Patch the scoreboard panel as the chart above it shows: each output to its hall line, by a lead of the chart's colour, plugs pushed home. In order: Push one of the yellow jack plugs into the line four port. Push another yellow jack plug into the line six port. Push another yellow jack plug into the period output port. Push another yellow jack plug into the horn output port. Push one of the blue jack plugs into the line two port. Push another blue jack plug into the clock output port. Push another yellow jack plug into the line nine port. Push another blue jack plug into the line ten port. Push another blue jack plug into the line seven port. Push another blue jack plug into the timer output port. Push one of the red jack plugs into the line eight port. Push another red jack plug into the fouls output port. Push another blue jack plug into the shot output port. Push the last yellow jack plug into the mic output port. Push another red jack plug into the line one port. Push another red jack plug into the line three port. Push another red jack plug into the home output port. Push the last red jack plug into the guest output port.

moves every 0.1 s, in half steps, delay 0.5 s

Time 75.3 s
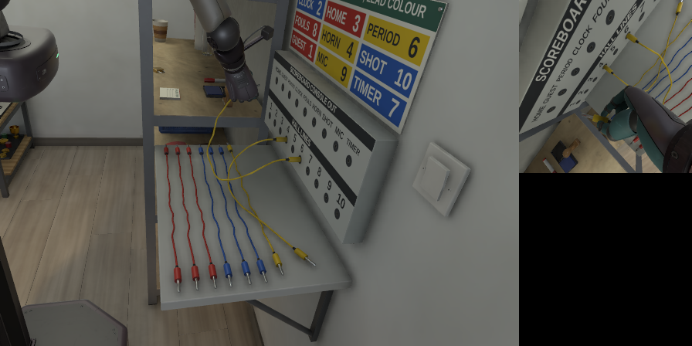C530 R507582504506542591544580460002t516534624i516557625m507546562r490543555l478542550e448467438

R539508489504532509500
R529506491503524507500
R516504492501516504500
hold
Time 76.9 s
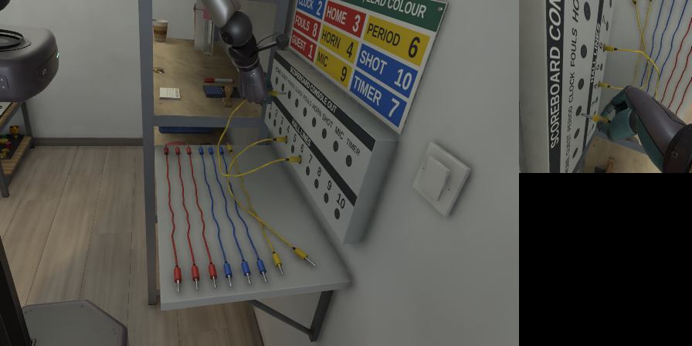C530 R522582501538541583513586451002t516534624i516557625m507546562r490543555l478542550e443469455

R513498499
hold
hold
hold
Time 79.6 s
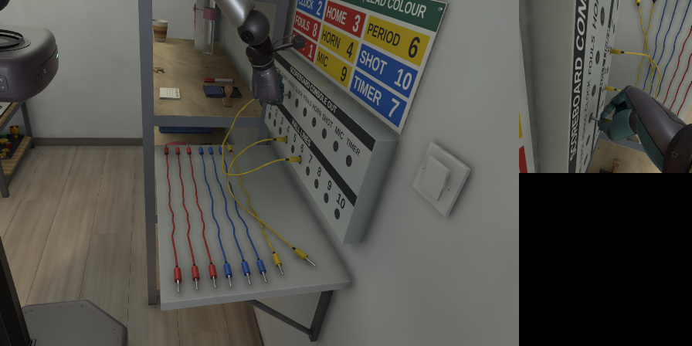C530 R530582501536544582508587451002t515534624i516559625m506543570r490541562l479539557e444474461

Rr500499501
hold
hold
hold
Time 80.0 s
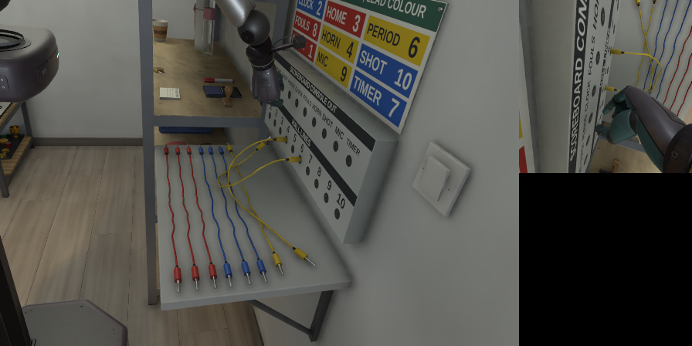C530 R530582501536544582508586450013t515527625i515566625m506543573r490541565l478539560e444474461

hold
hold
R490500497
R484500498
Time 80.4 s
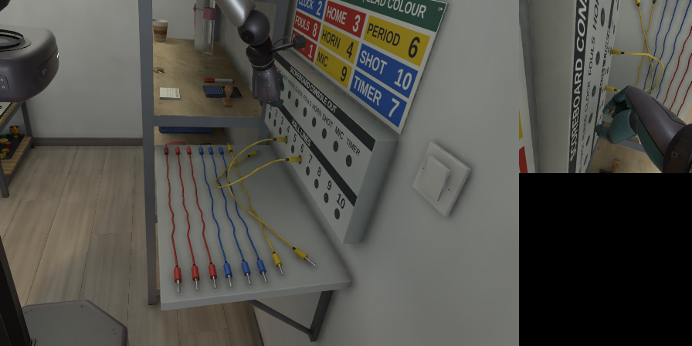C530 R530582501536544582508586450013t515527625i515566625m506543574r490540566l478539560e444474461

R478500498
R475498497
R478498498
R483498496
hold
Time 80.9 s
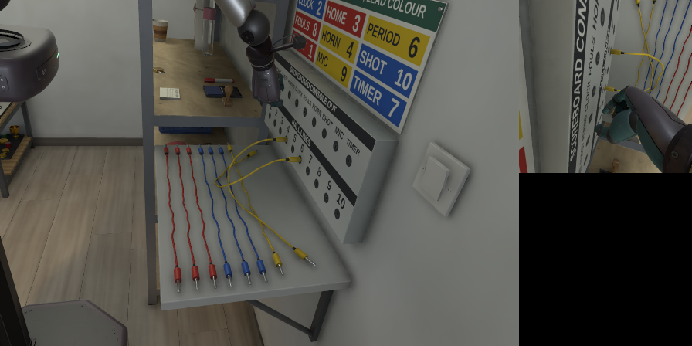C530 R529582501536544582508586450013t515527625i515566625m506543574r490540566l478539560e444473461

R494500496
hold
hold
R497498499
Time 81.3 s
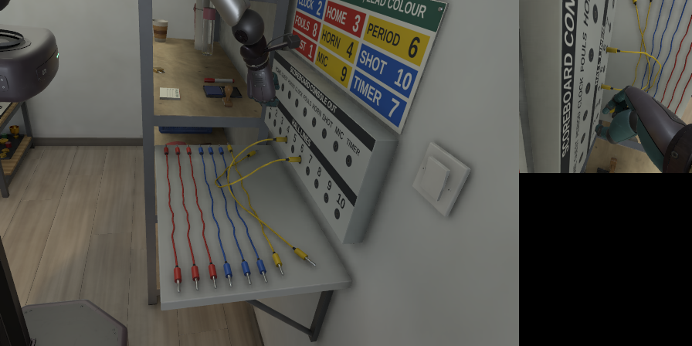C530 R526582501536544582508586450013t515527625i515566625m506543574r490540566l478539560e443471460

hold
R495498498
R492498497
R488498496
R488498496
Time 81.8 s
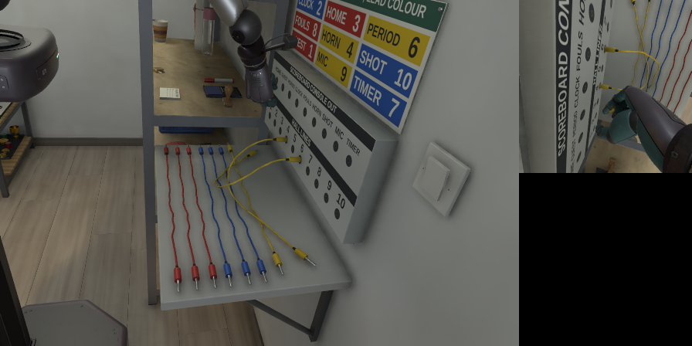C530 R525583500536544582508586450013t515527625i515566625m506543574r490540566l478539560e443471460

R490498497
hold
hold
hold
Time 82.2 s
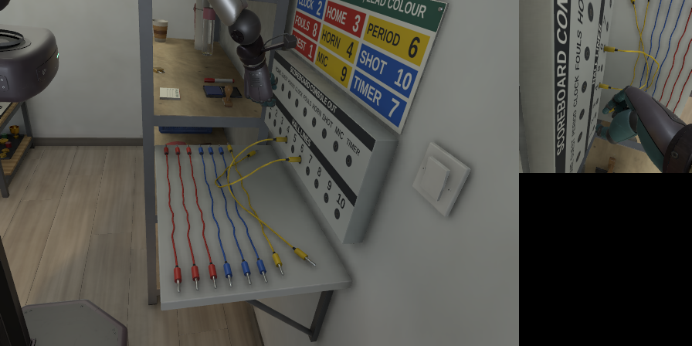C530 R524583500536544582508587451013t515527625i515566625m506543574r490540566l478539560e442471460

R487514505491496499500
R474530515480494499500
R460550529470490499500
R452562536463490497500
R446574538459486494500
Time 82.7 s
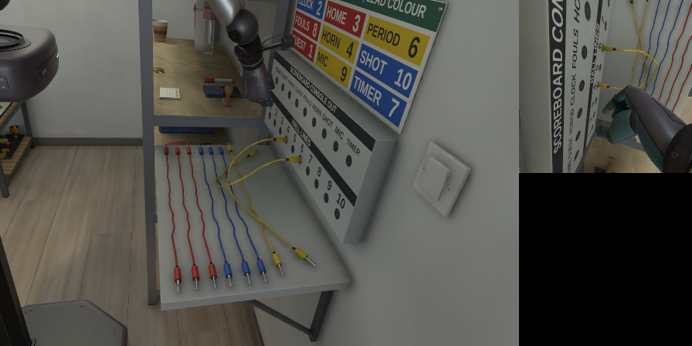C530 R523583500536544582508586451013t515527625i515566625m506543574r490540566l478539560e442470459

R442580540458484491500
R442584538460480486500
R442586538461476483500
R443586535464474480500
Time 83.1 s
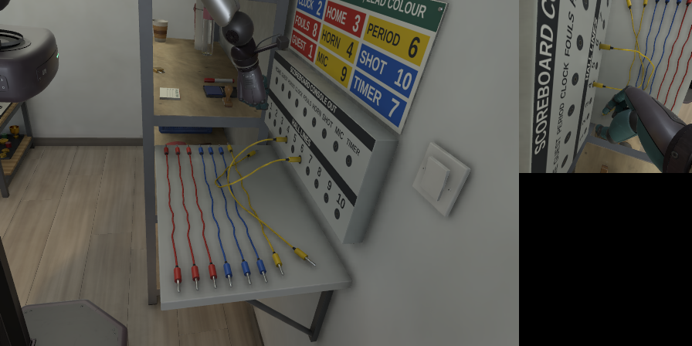C530 R518590504533555577511578439013t515527625i515566625m506543574r490540566l478539560e437474471

R445586534466472479500
R446584532470470477500
R449582529472468477500
R459578527473468476500
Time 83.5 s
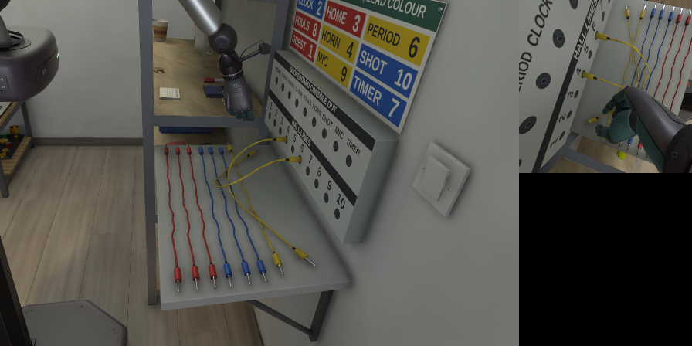C530 R508605511529570565524561424013t515527625i515566625m506543574r490540566l478539560e426486490

R469574525475466473500
R491566527479464474500
R515560528481464473500
R547550527481464473500
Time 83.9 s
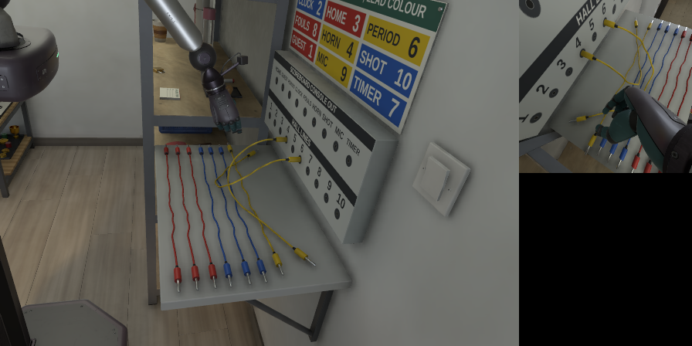C530 R499620516528578556544542420013t515527625i515566625m506543574r490540566l478539560e412503504

R565544528483464472500
R572536525484466476500
R569530522488470479500
R553522516492478484500
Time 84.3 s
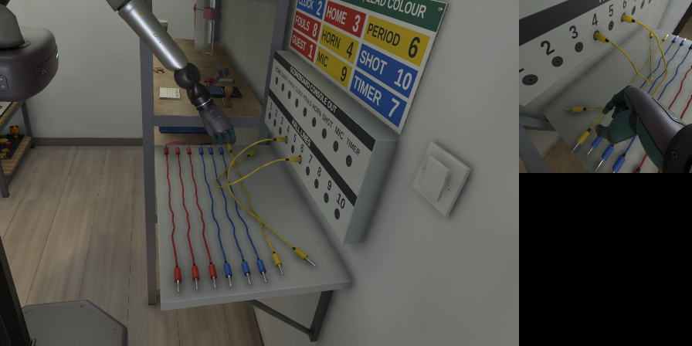C530 R497632521529581551564523427013t515527625i515566625m506543574r490540566l478539560e402521510

R537514511493484488500
R519506505
hold
hold
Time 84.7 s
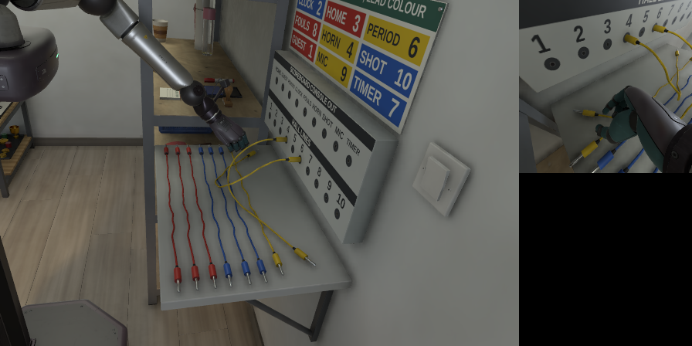C530 R509639526530582549580506440013t515527625i515566625m506543574r490540566l478539560e403539508

hold
hold
hold
hold
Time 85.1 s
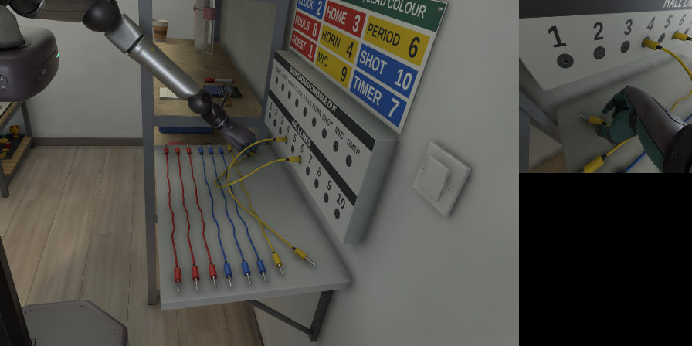C530 R513641528531582548584500446013t515527625i515566625m506543574r490540566l478539560e404546506

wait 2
Re511494500
hold
R499498498
hold
Re506494500
hold
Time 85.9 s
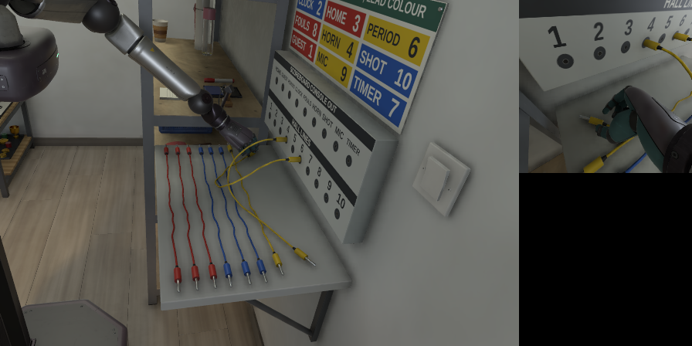C530 R514641528531582548584500446013t515527625i515566625m506543574r490540566l478539560e404545506

hold
Re506494500
hold
R499498498
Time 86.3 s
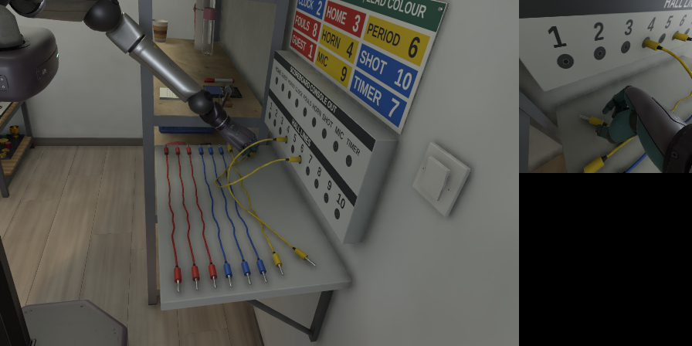C530 R514641528531582548584500446013t515527625i515566625m506543574r490540566l478539560e405544506

R503506503e517498495
R506514510
R510522513
R509528512
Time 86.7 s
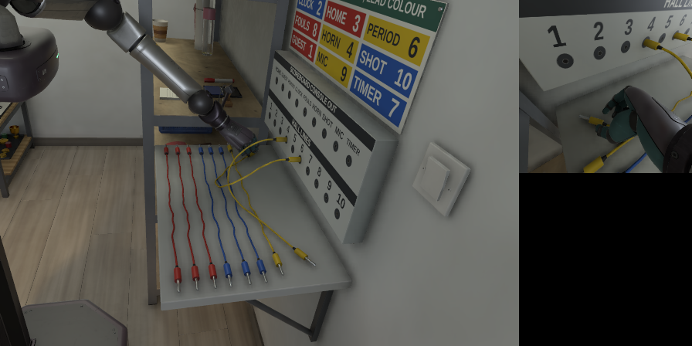C530 R514641528531582548584500446013t515527625i515566625m506543574r490540566l478539560e406543507

R505526507
R501520502
R500510500
hold
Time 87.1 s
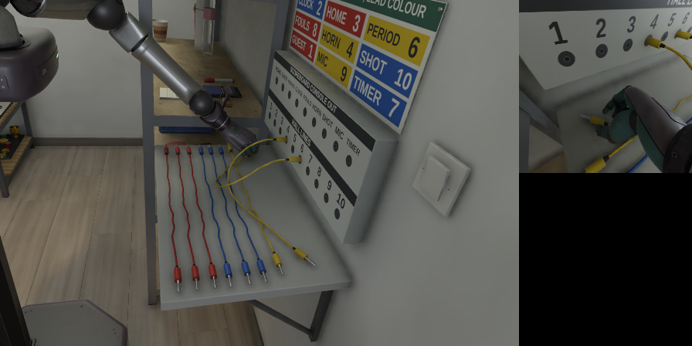C530 R515643529531582548584500446013t515527625i515566625m506543574r490540566l478539560e409544505

Rt499500500
hold
hold
R499504498t499505500i500496500
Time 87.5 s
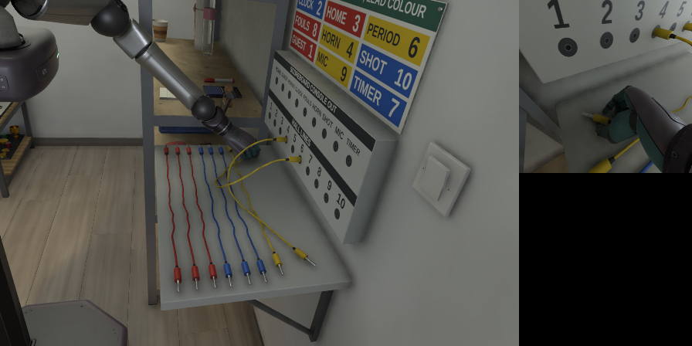C530 R516647530531582548584500446013t516527625i515566625m506543574r490540566l478539560e411547504

hold
Rt499505500i500496500
Rt499506499i501495500
hold
R497504497t498505500i500495500
Rt499500500i500499500
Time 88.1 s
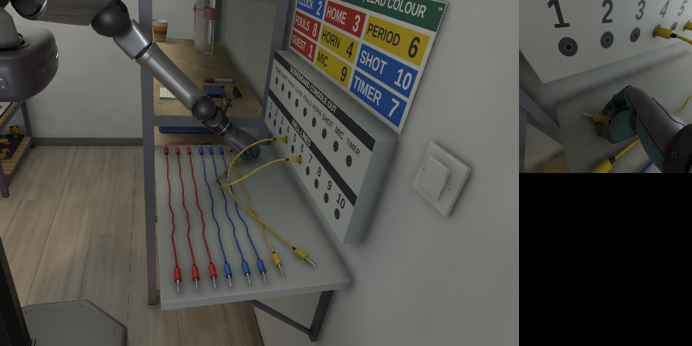C530 R516647531531582548584500446009t516530625i515564625m506543574r490540566l478539560e412547504

Rt500512496i502488496m500500499r500500499l501500499
Rt501523490i504476489m500500497r500500497l501500497
Rt503532485i506469484
Rt502530485m500500497r500500497l501500497
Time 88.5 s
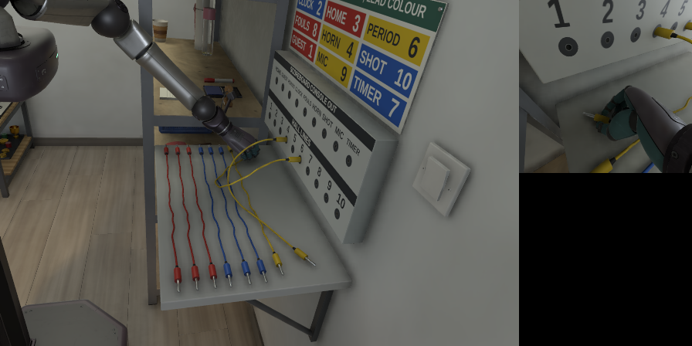C530 R516647531531582548584500446004t517533624i516561626m506543574r490540566l478539560e412547504

Rt503530486i502469484m500500497r500500497l501500497
Rm500500497
Ri506470484m500500497r500500497l500500498
Rt503531485m500500497l500500498
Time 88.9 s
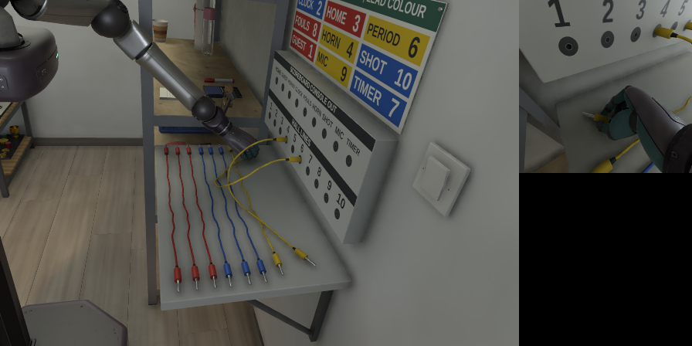C530 R516647531531582548584500446000t517536624i520559625m506543572r490540564l479539558e412547504

Rm500500497r500501497l500500498
R493496492499502503500
R484482491498504505500m500500497l500501499
R471462486495506510500m500501498r499501499l500501499
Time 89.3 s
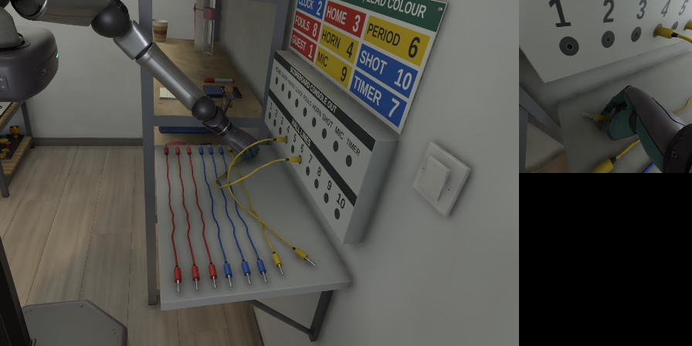C530 R516647531531582548584500446000t516536624i516558625m506544567r491540560l479539554e412547504

R457440483495510515500t503524490i505476489m500501498r499501499
R441430476494516524500t502516494i503484494m500501498r499501498l500501499
R430424469495522530500t502517494m500501499r500501499
R425422467497526536500t502520492i503480492r500502499l500501499
R422420466500528539500t503524490i504477489l500501499
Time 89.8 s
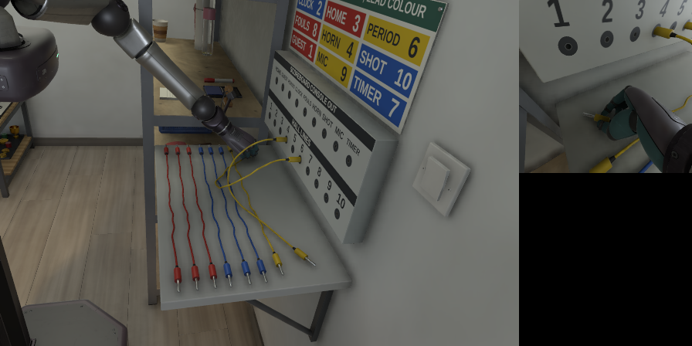C530 R515646530531583547583501445000t516536624i516558625m506544564r491541557l479540552e412543505

R426420464503528540500t503527488i505474487
R430420463505530539500t504529486i506471485
R444418462509530535500t504531485i506470484
R465414460515530533500
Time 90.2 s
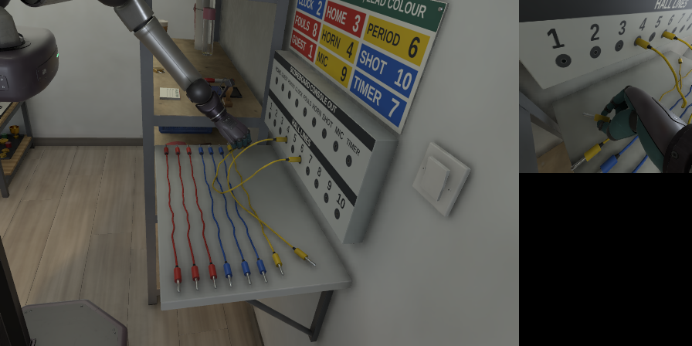C530 R503634525523588542575512435002t516535624i516559625m507545562r490542556l478541551e416517505

R493412460521532526500
R519408460525532520500
R536408460531532514500
R547410460533530508500
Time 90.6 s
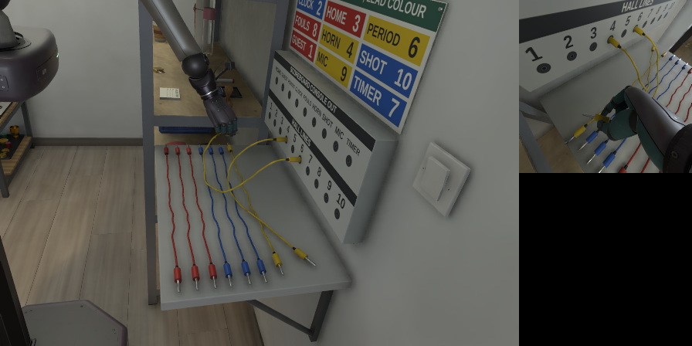C530 R491621520510590541559528424001t516536624i516558625m507545562r490543555l478542550e424494495

R551412461538530504500t503524490i504477490
R552416463539530500500t502516494i502484494
R552420463540530497500t502513495i502487495
R550424463539528495500i502486495
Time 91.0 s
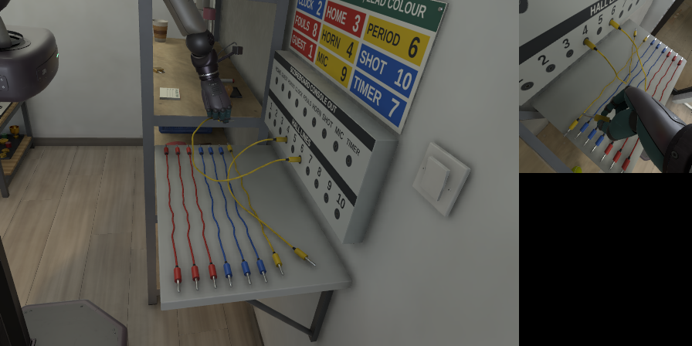C530 R491608515507586550542543420001t516536624i516558625m507545562r490543555l478542550e432478480

R554434462536526494500
R561448463536526494500
R564470466532524494500
R566488470530520495500
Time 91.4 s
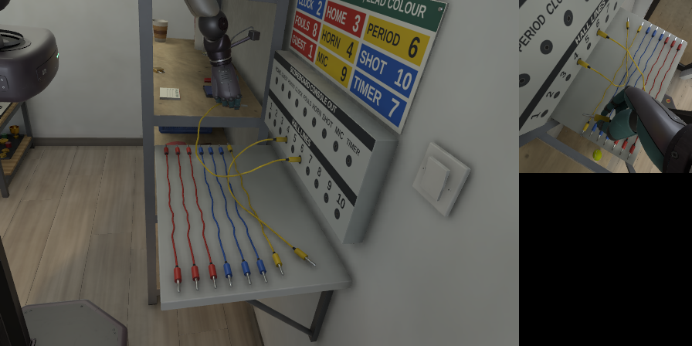C530 R500593509516574565527560425001t516536624i516559625m507545562r490543555l478542550e437468464

R560502477522516496500
R547508482516512496500
R530506488509506496500
hold
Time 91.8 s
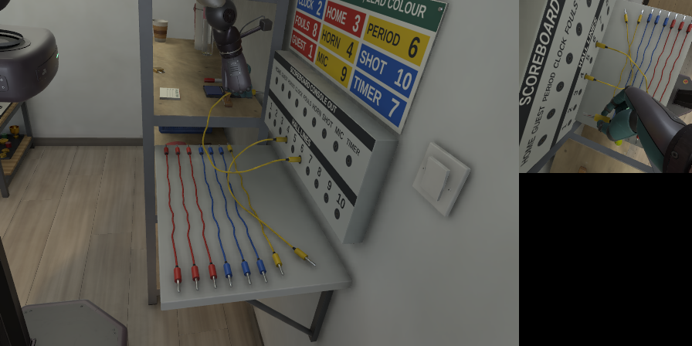C530 R510582504529558576518575436002t517535623i516559625m507545562r490543555l478542550e441464451

hold
hold
hold
hold
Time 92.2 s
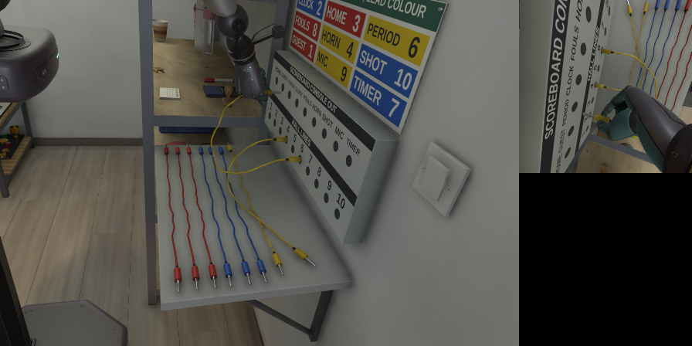C530 R521582501538548579514582444002t517535623i516559625m507545562r490543555l478542550e447468444

R504498499501502502500
R510498498
R517498500
R520498501500502500500
